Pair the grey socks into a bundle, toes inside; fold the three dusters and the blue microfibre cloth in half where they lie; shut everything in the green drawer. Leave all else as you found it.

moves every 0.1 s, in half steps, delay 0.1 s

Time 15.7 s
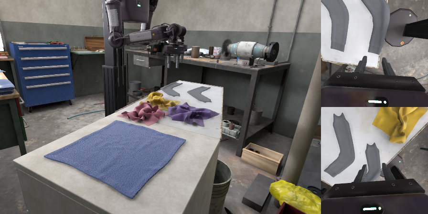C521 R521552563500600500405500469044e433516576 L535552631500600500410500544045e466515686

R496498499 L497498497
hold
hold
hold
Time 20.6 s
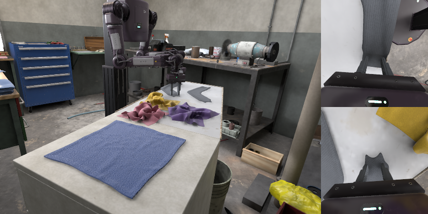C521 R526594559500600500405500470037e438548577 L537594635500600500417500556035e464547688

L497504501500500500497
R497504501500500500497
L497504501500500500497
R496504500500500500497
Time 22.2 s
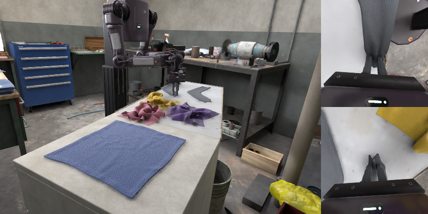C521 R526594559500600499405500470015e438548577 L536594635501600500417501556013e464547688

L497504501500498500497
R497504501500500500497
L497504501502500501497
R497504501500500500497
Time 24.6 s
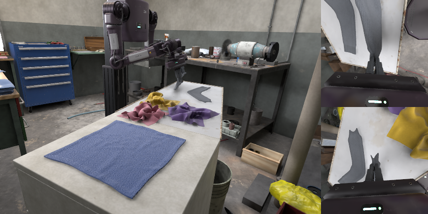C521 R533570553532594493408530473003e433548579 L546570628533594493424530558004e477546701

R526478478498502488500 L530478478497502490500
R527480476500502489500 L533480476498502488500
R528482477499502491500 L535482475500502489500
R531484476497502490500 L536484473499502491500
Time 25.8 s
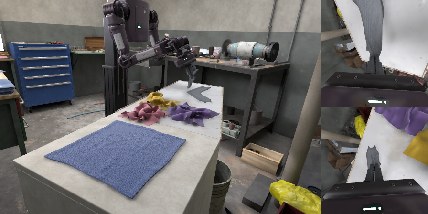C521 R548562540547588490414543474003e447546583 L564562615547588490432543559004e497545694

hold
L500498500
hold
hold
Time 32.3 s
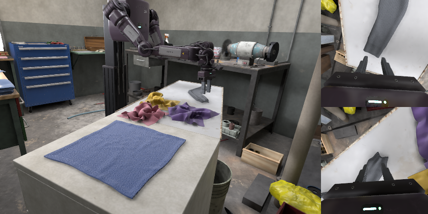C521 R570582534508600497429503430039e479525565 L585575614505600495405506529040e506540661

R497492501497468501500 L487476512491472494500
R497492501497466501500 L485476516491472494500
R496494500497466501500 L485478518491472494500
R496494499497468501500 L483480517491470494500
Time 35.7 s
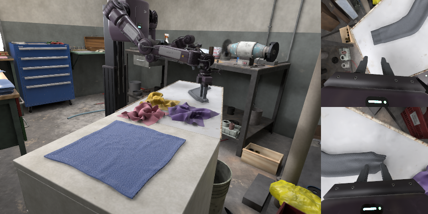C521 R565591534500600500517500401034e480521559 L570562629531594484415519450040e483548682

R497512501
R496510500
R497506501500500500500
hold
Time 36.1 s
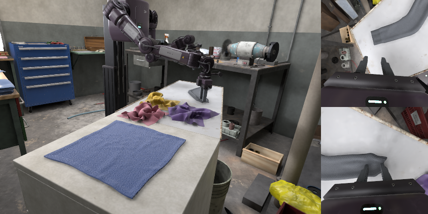C521 R566593534500600500517500401034e481520559 L570562629531594484415519450040e483548682

hold
R496502500
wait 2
R496502500500500500497
hold
R495504502
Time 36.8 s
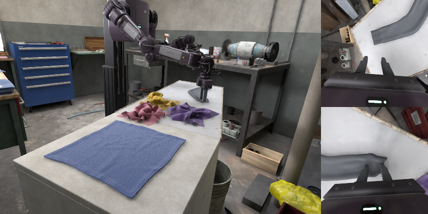C521 R566594534500600500517500401034e481520559 L570562629531594484415519450040e483548682

R495504502500500500497
hold
R496504500499500502497
hold
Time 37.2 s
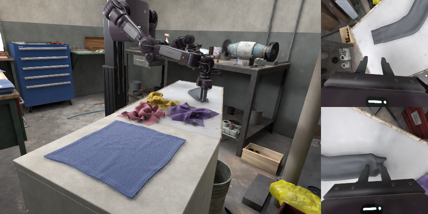C521 R566594534500600500517500401030e481520559 L570562629531594484415519450040e483548682

R495504502500500500497
hold
R496504500500500500497
hold
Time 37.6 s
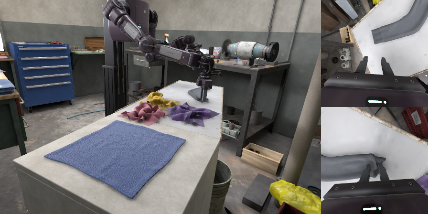C521 R566594534500600500517500401024e481520559 L570562629531594484415519450040e484548682

R495504502500500500497
hold
R493504502500500500497
hold
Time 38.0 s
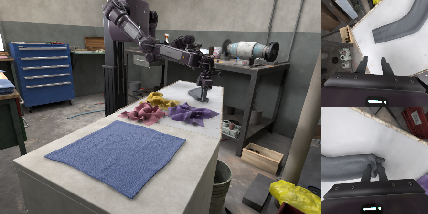C521 R566594534500600500517500401019e482519558 L570562629531594484415519450040e484548682

R493504502500500500497
hold
R496504500499500502497
hold
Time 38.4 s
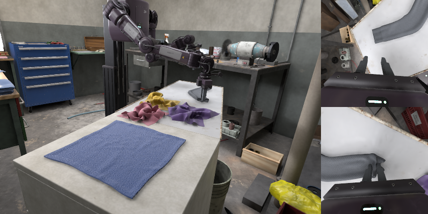C521 R566594534501600500517500401014e481520559 L570562629531594484415519450040e484548682

R495504502500500500497
hold
R493504502500500500497
hold
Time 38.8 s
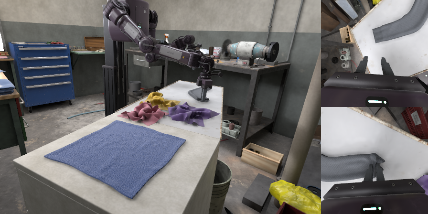C521 R566594534500600500517500401009e481520559 L570562629531594484415519450040e484548682

hold
hold
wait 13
R494504500500500500504e507486492
Re511480487
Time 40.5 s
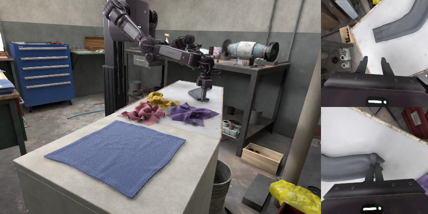C521 R566594534501600500517500401005e481520559 L570562629531594484415519450040e483548682

R495504502e514476486
Re517472485
R493498502 L500498504500496500500
R492484503497500501500 L500498511496490500500
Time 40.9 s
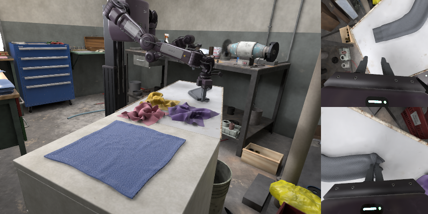C521 R566593534501600500517500401004e483516556 L570562629531594485416519450040e483548682

R493472508496500500500 L500498515494488500500
R493466512496500499500e497506501 L500500517494488500500
R494468515496500499500e499504504 L500500517494486500500
R495468513496500500500 L500498517494486500500
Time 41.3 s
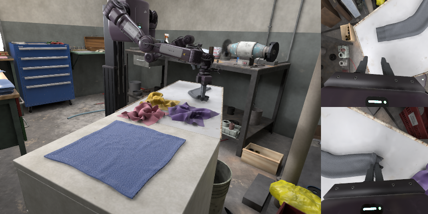C521 R565588535501600497517497401004e481519556 L571562632532593483420517442040e482549682

R493470517496500500500 L500498517494486500500
R494470521494500500500 L500500515494488500500
R493470523492500499500 L500500515494488500500
R494470526492500499500 L500498517494486500500
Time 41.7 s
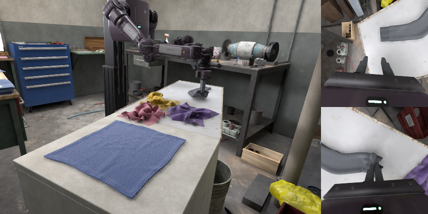C521 R565582539501600492517492402004e479522559 L571562635534592482427514433040e479548682

R495474530492500499500 L500498517494486500500
R494478532492500499500 L500498515494488500500
R492484531490502498500 L500500515494486498500
R495488530488506497500 L500500515496486499500
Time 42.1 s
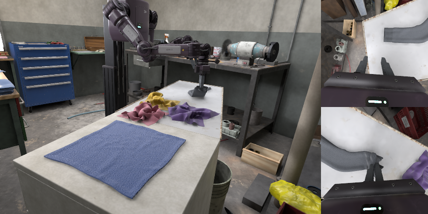C521 R564577546502599486516486402004e478525563 L572562639536591481434510425040e476548682

R495492530488508497500 L498498516496488500500
R496492531488508497500 L500498517494488500500
R496494533487508499500 L500498515494486500500
R496496533487508499500 L499498514494486500500
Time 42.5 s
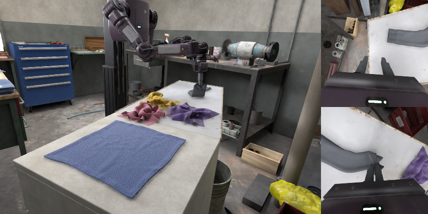C521 R564575553503597476510476403004e476528566 L572562642538591481442507419040e474548682

R496498526490508498500 L499500513494490500500
hold
R497498503 L497498501500498500500
hold
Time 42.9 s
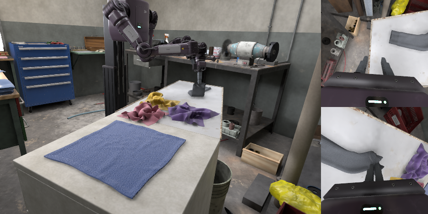C521 R563575557502596470506470405004e476528567 L573562645539590480447504415040e472548681

hold
hold
R496506511494502500500
R493514523486504499500
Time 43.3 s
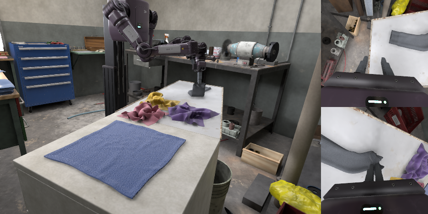C521 R563575557502595470506470405004e476529567 L573562644539590480448504415040e472548682

R494516528483504500500
R494516526486504499500
R493516523486504499500
R492518520486504499500
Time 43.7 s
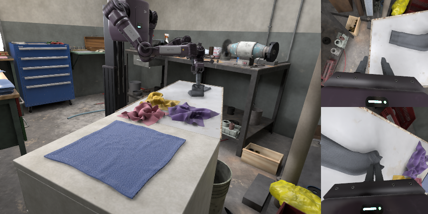C521 R563579563501591459503459409004e476528567 L573562645539590480448504415040e472548682

R493516517487504499500
R494516515489504500500
R496518516492502499500
R497518514492502499500
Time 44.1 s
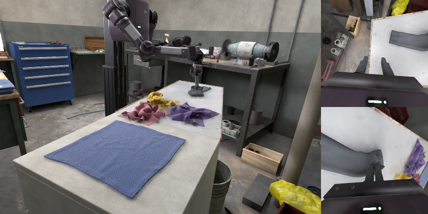C521 R562583567500587450500450413004e478527568 L573562645539590480448504415040e472548682

R496518511492504499500
R496518511491504501500
R495520507491502501500
R496518505492502499500
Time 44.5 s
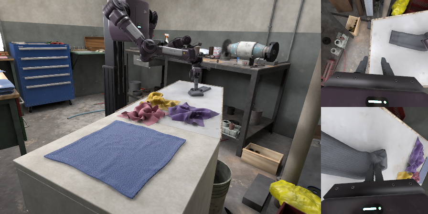C521 R562588570498583444498444417004e480525570 L573562645539590480448504415040e472548682

hold
hold
hold
hold
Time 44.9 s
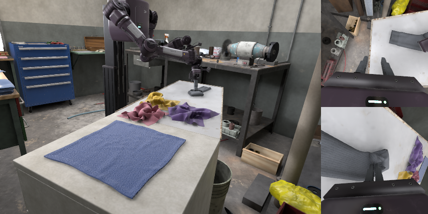C521 R561590570498582442497442418004e481524572 L573562645539590480448504415040e472548682

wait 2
R498500499
hold
R496498499
hold
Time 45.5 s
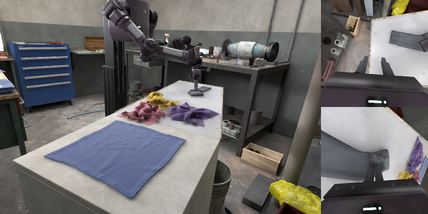C521 R562590570498582442497442418004e482524572 L573562645539590480448504415040e472548682

hold
hold
R498498499500500500529
hold
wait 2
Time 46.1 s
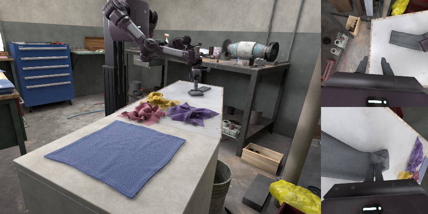C521 R562590570498582442498442418004e482524572 L573562645539590480448504415040e472548682

hold
hold
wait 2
R497498501
R497496503
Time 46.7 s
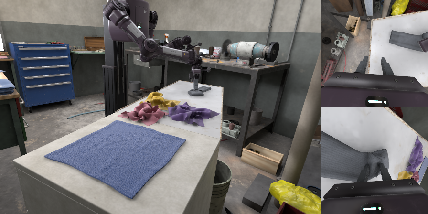C521 R562590570498582442497442418033e482524572 L573562645539590480448504415040e472548682

R498494506
R497490514
R498482523
R496474531
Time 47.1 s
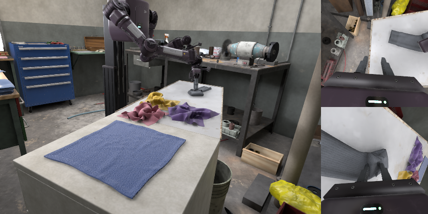C521 R562589572498582442497442418033e482524572 L573562645539590480448504415040e472548682

R498472533
R497474529
R496476520502500501500
R495482507509500499500
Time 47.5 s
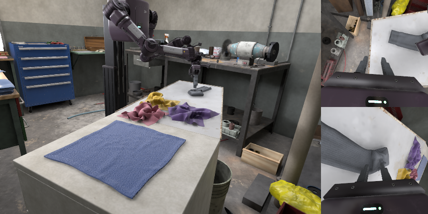C521 R562583579498582442498442418033e482524576 L573562645539590480448504415040e472548682

R497486497518498498500
R498488488520498499500
R498488484520498499500
R497488480520498499500
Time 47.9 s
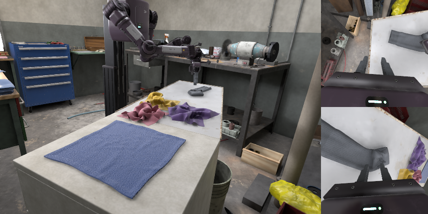C521 R562580579499587451498451413033e479527574 L573562645539590480448504415040e472548682

R497490475522498500500
R499490470522498500500
R499492463520498499500
R498492456520496499500
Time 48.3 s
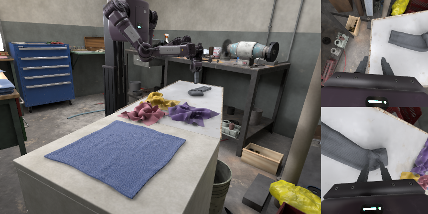C521 R562578574500594466499466406033e476530573 L573562645539590480448504415040e472548682

R498494450520498499500
R499496442520498497500
R498498445518498498500
R497498469
